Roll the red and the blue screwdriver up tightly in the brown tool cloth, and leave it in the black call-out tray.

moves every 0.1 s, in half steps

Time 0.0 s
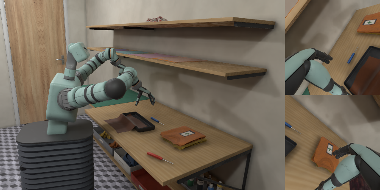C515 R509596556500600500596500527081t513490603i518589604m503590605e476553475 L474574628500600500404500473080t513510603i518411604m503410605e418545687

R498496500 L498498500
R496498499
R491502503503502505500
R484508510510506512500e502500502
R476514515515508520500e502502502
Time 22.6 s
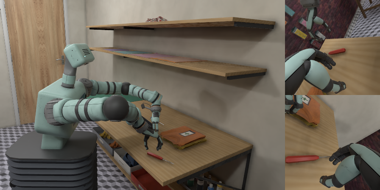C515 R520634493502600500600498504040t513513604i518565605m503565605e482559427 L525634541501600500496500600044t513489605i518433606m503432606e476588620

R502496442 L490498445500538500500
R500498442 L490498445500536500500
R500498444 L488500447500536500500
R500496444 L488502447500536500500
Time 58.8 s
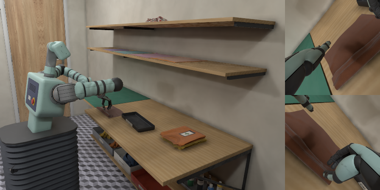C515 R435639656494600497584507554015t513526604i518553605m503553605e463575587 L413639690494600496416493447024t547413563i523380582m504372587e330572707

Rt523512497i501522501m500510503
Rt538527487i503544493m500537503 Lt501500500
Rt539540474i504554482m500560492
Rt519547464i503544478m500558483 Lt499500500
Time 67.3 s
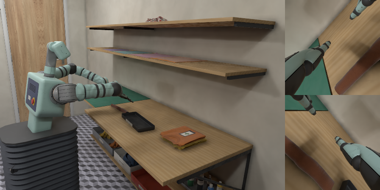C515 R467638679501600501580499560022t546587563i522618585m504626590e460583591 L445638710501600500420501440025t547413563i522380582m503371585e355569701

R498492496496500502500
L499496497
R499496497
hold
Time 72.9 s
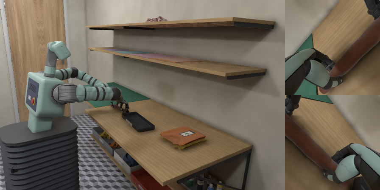C515 R469652678500600500580500561011t513527603i517549605m504550604e458591591 L445652709500600500421500439018t513477604i517446605m504446605e358577700

R499476497i500498499 L498476496i500508498e504484498
R499458494t500500501i500499500 L501458496t501490498
R503442488m500500501 L503444488t501491498
R512442474e520466477 L513442473t501492498i500507498m500503499
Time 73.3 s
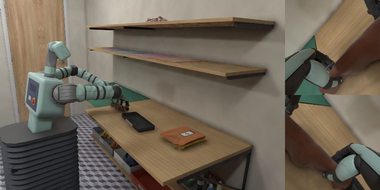C515 R469644678500600500580500561012t513525605i517549605m504550605e460587590 L445645709500600500421500439018t513477604i517446606m503446605e358571700

R524460449500504500500i500498500e533472457 L529458452500504500500t501493498
R534474427502506501500m500499500e541480441 L542476432500506500500i500506498
R542486415499506502500 L550486420500506500500t500494499
R545490410499506502500i500497500 L551488416500506500500t500493499
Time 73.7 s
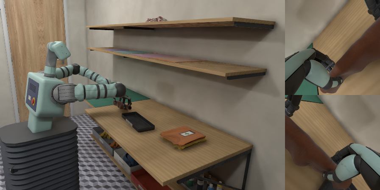C515 R476638664500600500582500558012t513524605i517549605m504550605e469581576 L454639696500600500419500442018t513477604i518447605m503446605e365568695

R545490410500508500500t500502499m500499500 L549490415500508500500t501492498
R545490410500508500500 L549490415500508500500t501492499i500505499
R543490409497506501500m500499500 L551488416500506500500t501493499e559500448
R542492411497506501500 L551488416501506498500
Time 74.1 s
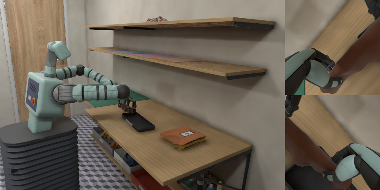C515 R486637644500600500584500554012t513524604i517548606m504549605e476579558 L466637677499600500416499446018t512478605i518447605m503447605e378569686

R544490412500506500500 L551490416501506498500
R544490412500506500500 L550490418500506500500t501495499i500504499
R543490413500508500500e500482428 L547490418498506499500t500496499m500501500
R540490414497508501500 L548490417499508497500i500503499
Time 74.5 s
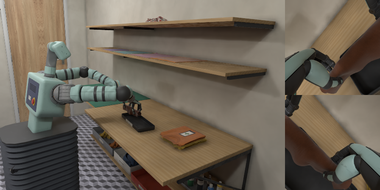C515 R497636624500600501587499549012t513524604i517548606m504549605e477575539 L478636658499600500413499450019t513478605i518447605m503447605e389571672

R540488414497506501500 L550490418501508498500t500497499
R537490422500506500500 L544492426501506498500
R531492439 L534492441499504497500
R519492460498502499500 L521492461t501494499i499504499
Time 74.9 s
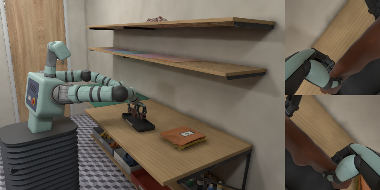C515 R505634607500600501589500546012t513524604i517548606m504549605e474572524 L488634642499600500411500454019t512479604i518447605m503447605e397575656

R507494483498502499500 L505494484500502500500t501493499m500502499
L498496499500502500500i500505499
hold
Li500504499
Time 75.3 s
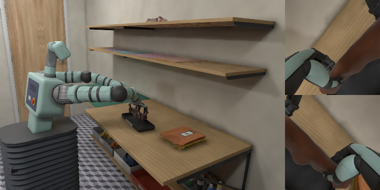C515 R507634605500600500589500545012t513524604i517548606m504549605e474572522 L489634640499600500411499455018t513478605i518447606m503447605e398576653

Lt500495499m500501500
hold
R494496501 L493496500t500496499i500503499
hold
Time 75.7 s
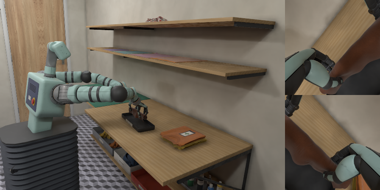C515 R507634605500600500589500545012t513524604i517548606m504549605e474572522 L489634640499600500411500455019t512478605i518447606m503447605e398576654

R496496502 Lt500497500
hold
hold
hold
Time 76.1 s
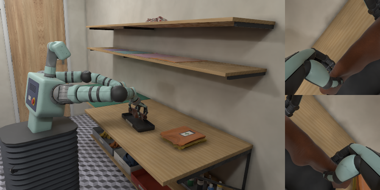C515 R506634605500600500589500545012t512524604i517548606m504549605e474572522 L489634640499600500411500455019t512479605i518447605m503447605e398576654

R499510504 L497510505
R502526508 L499526509
R505542511500498500500 L502540511501498498500
R505552511 L499550512i500502500
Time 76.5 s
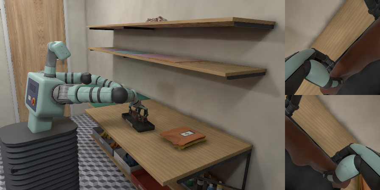C515 R507640607500600500589500545012t513524604i517548606m504549605e475575525 L490640642500600501411500455019t512479605i518447605m503447605e399580653

R499548504 L497548505
R493540500 L491538499498500499500e502524489
R486526496 L486526496
R484514495 L483514493i500503499
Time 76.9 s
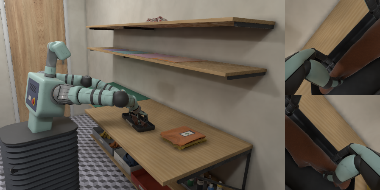C515 R507650607500600500589500546012t512524604i517548606m504549605e475580526 L489650642500600500411500454019t512479605i518447606m503447605e399585652

R489506495 L486504496
L493498500
hold
hold
Rt500502500 L496496499
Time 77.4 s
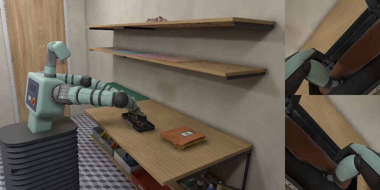C515 R506651607500600500589500546012t513524604i517548606m504549605e475581526 L488651642500600500411500454019t512479605i518447606m503447605e398585653

Rt500498500i500504500m500505500 Lt500501499i500498500m500496500
Rt500489501i500515501m500514501 Lt500508499i500489500m500488500
Rt500484500i500518500m500517500 Lt500513500i500483500m500483500
Rt500486500i500518499m500518500 Lt500512500m500486500
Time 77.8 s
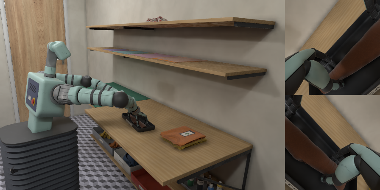C515 R506651607500600500589500546037t512513605i518562606m504562606e475581526 L488651642500600500411500454040t512487605i518435606m503434606e398585653

hold
Ri500506499
hold
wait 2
R497494501 L496494499
